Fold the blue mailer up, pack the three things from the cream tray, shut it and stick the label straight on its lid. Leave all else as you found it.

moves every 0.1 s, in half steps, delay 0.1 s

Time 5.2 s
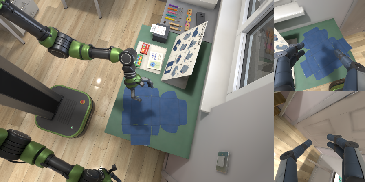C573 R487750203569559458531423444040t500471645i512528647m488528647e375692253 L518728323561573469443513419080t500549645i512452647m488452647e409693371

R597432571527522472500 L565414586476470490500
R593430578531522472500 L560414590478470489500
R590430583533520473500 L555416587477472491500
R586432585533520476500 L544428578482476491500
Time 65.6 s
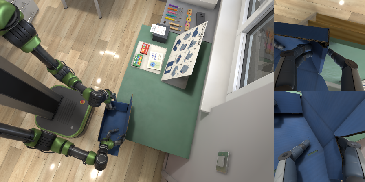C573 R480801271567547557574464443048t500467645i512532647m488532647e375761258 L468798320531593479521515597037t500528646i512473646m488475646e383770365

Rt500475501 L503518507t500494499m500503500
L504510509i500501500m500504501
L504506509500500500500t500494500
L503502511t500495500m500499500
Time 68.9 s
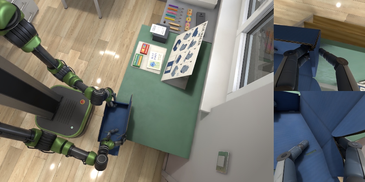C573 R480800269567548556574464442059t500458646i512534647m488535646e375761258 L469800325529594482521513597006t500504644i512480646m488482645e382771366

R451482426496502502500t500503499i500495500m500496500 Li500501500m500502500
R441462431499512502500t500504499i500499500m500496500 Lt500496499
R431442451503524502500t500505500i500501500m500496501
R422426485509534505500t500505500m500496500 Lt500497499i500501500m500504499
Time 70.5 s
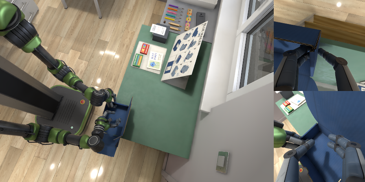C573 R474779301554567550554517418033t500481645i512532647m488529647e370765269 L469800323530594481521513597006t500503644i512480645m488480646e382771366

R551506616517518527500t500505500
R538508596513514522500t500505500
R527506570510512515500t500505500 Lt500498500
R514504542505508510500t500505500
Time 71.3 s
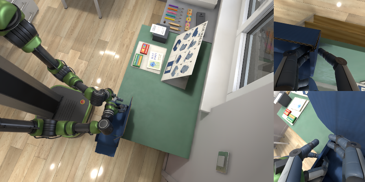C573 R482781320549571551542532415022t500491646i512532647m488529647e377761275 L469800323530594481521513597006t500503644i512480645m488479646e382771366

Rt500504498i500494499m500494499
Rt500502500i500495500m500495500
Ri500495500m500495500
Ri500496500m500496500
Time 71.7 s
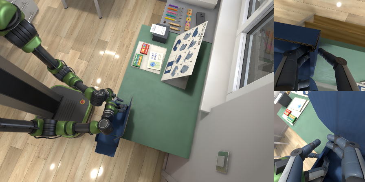C573 R482781320549571551542532415014t500495645i512528646m488524646e377761275 L469800323530594481521513597006t500503644i512480645m488479646e382771366

Ri500495500m500496500
Ri500495500m500496500
Ri500495500m500496500
Ri500495500m500496500
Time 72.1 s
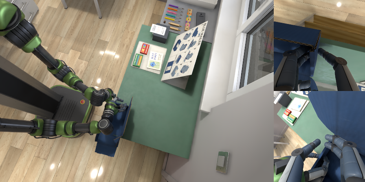C573 R482781320549571551542532415009t500495645i512522646m488520646e377761275 L469800323530594481521513597006t500503644i512480645m488479646e382771366

Ri500495500m500496500
R497500501i500495500m500496500
R497502498i500495500m500496500
R496504495500502500500i500495500m500496500
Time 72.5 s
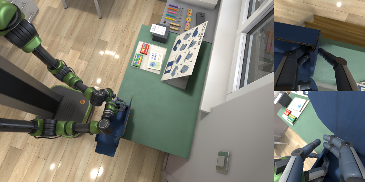C573 R482781320549571551542532415003t500495645i512516647m488515646e377761275 L469800323530594481521513597006t500503644i512480645m488479646e382771366

R495510490500506500500i500495500m500496500
R494514487500510500500i500495500m500496500
R492522486i500495500m500496500
R493526489501508498500i500495500m500496500
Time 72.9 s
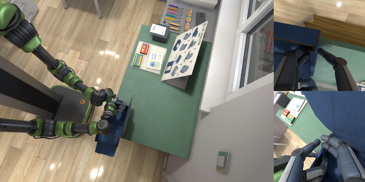C573 R482783318551571549538532414000t500495645i512511647m488511646e375763275 L469800323530594481521513597006t500503644i512480645m488479646e382771366

R495532492i500495500m500495500
R496536495i500495500m500495500
R498534499t500501500i500499500m500499500
R495542501499500502500t500509495i500493497m500496498 Li500503499
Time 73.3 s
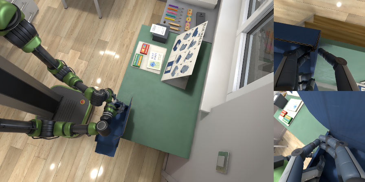C573 R482786317553570548537532413000t500495646i512506647m488504645e373764275 L469800323530594481521513597006t500503644i512480645m488480646e382770366

R493542503t500508496i500495497m500499499
R492542505t500503498i500499499m500504502
Rt500502499m500505504
Rm500506505
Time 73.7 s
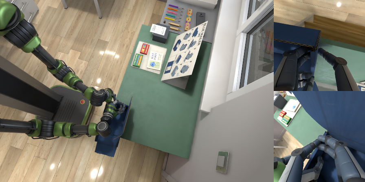C573 R483788316554569548537532413000t500495645i512505646m488499640e373763274 L469800323530594481521513597006t500503645i512481645m488480646e382770366

R489534507m500507505
Rt500502499
hold
Rm500508506
hold
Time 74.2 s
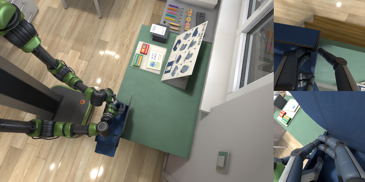C573 R483788316554569548537532413000t500494645i512505646m488498640e373763274 L469800323530594481521513597006t500503645i512481645m488480646e382770366

Rm500509506
Lt500496499i500504499m500506499
R489526507 Lt500489494i500510496m500512496
R487518506t500502500 Lt500481489i500516494m500519493
R487500506 Lt500478486i500518492m500521491
R485482505500500504500t500501499m500509505
R474468496504504509500t500501499 Lt500480488i500518493m500522492
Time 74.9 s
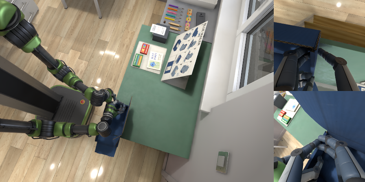C573 R482787317553570548537533413000t500495645i512505646m488501642e373764274 L469801323529594481521513597003t500502644i512482645m488480646e382771366

R463456480508510514500 L500498504
R440454456515516525500t500499500i500501500m500505502 L501498514498502499500
R419466437523522535500t500494501i500504501m500505502 L502500524
R403478425528526543500t500490501i500507501m500506501 L503500534500504500500
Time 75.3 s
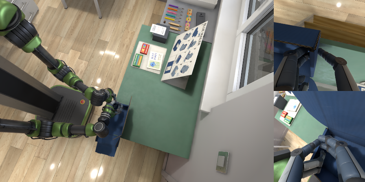C573 R477783314550572548531538413000t500495644i512505646m488508645e370765274 L469801324529594481521513597003t500502644i512482645m488481647e382771367

R396490418530528547500t500491501i500507501m500505501 L502500539500506500500t500483491i500516494m500519493
R391496413529530548500 L501500536t500493497i500507498m500508498
R391500413531530549500 L502500527t500501500i500499500m500499500
R391504413531532549500 L501500517t500502500i500498500m500498500
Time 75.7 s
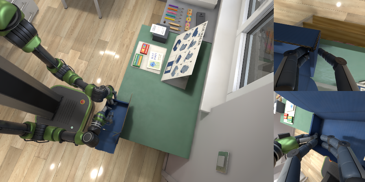C573 R462780302540575553507555417010t500485646i512512647m488513646e358769270 L469801329529594480524513596004t500502644i512481645m488480647e380771369

R392508416531532549500 L499500509t500503500i500497500m500498500
R392522423531530549500t500501500 L498498503t500504500i500497500m500497500
R395538434531530549500m500499500 L497492501t500518500i500489500m500491499
R405552452529528545500 L497476501t500525501i500483501m500482499
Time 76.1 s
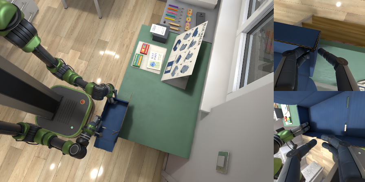C573 R443782287528574561473567430011t500485646i512513647m488514647e342773270 L470800331529594480525513596012t500506644i512477645m488476647e380771370

R419560467524526541500 L496456502t500523501i500486501m500488499
R441552481519518530500 L495436501497498498500i500494501m500496500
R461538490512512519500 L496422500491494495500i500501500m500504500
R479520496505506510500 L494422494476482490500i500505500m500506500
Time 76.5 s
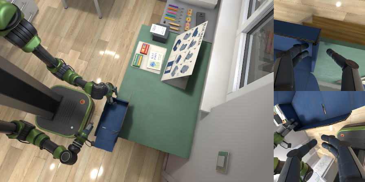C573 R432790282522571567452567444010t500486646i512513647m488513647e334773273 L469795331529593480524513596049t500529645i512463646m488463646e380771369

R489510498 L493430489454466484500i500505500m500504500
L494448480431446479500
R497500501 L495462474412428475500
L499474467402416480500
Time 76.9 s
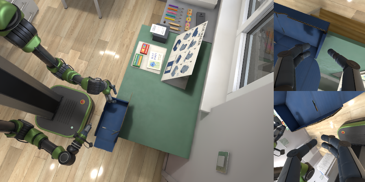C573 R429792281521570568448567447010t500486646i512513647m488513647e332773274 L469783328543583464508536593046t500531645i512468647m488469646e377772372

L501484463397408489500
L504490458397404500500t500501500
L508496456398402510500
L510498452399402523500
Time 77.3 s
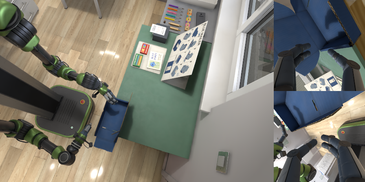C573 R429792281520571568448566446010t500486646i512513647m488513647e332773274 L470780322569556454474578556046t500532645i512469647m488469646e369773377

L512500453402402534500
L513500452406402543500
L513500452409404553500
L514502454415406563500
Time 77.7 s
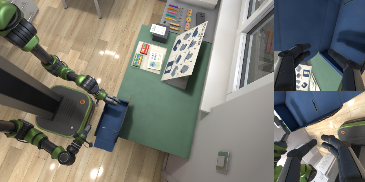C573 R429792281520571568448566446010t500486646i512513647m488513647e332773274 L473780314582548467447584490046t500532645i512469647m488469646e370773376

L513508459417410571500
L514520466423416577500
L511532474429424578500
L510550483442440568500
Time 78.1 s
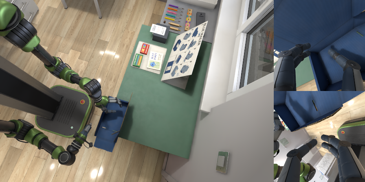C573 R429792281520571568448566446010t500486646i512513647m488513647e332773274 L475781309575563480441551437046t500532645i512469647m488469646e376772372

L506564490459458552500
L503576495476474532500
L499582497
L497580501
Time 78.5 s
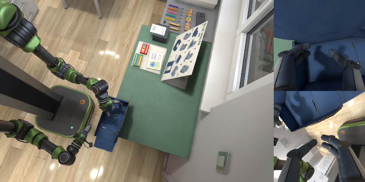C573 R429792281520571568448566446010t500486646i512513647m488513647e332773274 L476792306557580480453512413046t500532645i512469647m488469646e379772372

L497570501
L499556502498500499500
L499544502
L499530502
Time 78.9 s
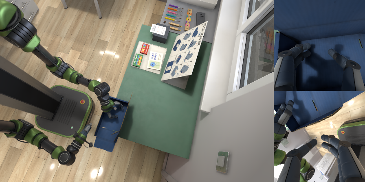C573 R429792281520571568448566446010t500486646i512513647m488513647e332773274 L476803306556580479454510412046t500532645i512469647m488469646e377772373

L496530502t500500501
Lm500501501
L498530503t500500501i500502500m500501501
Lt500496499i500504499m500504500
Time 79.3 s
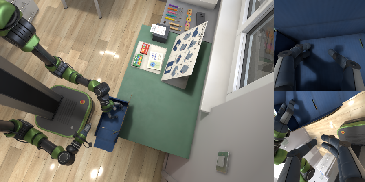C573 R429792281521571568448567446010t500486646i512513647m488513647e332773274 L476803306558579478454510412046t500531645i512469647m488467646e377772373

Lt500494499i500506499m500506500
Lt500495499i500504499
Lm500506501
Lt500497500i500499500m500505501
Lt500498501
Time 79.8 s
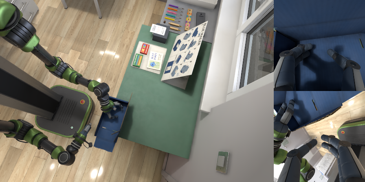C573 R429792281521571568448567446010t500486646i512513647m488513647e332773274 L476803306558579479454510412043t500529644i512473646m488467645e377772373

Lt500499501i500498501m500504501
R504502500
Lt500500501i500498501m500503501
Lt500501501
hold
Li500499500
Lm500502501
Li500499500
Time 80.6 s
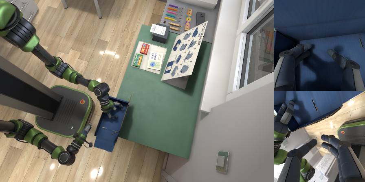C573 R429792281521571568448567446010t500486646i512513647m488513647e333773274 L476803306558579478454510412044t500530644i512470647m488467645e377772373

R503502499 Lt500502501
R508510495 Li500499500
R514516485
R523520467 Lt500501501
R530520450 Li500501500m500502501
R537516443500502500500 Lt500500501m500503501
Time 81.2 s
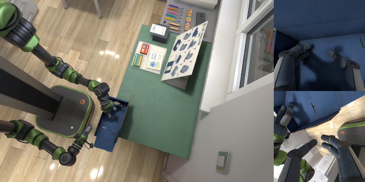C573 R431794278521571568448567446010t500486646i512513647m488513647e336773272 L476803306558579478454510412044t500530644i512470647m488467645e377772373

R543512444
R549510455
R556508469
R560506485 Lt500501501m500502501
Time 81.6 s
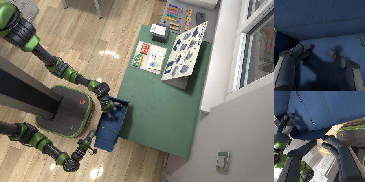C573 R437796270521570568448567447010t500486646i512513647m488513647e344772267 L476803306558579478454510412044t500530645i512471647m488467645e377772373

R564504502 Li500499500
R562500517
R558498531
R553494544 Lt500502501
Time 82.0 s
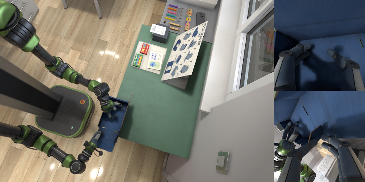C573 R445797269521570568448567447009t500486645i512513647m488513647e349771264 L476803306557579478454510412044t500530645i512470647m488467645e377772373

R545492553
R539490563
R529488567
R519488568
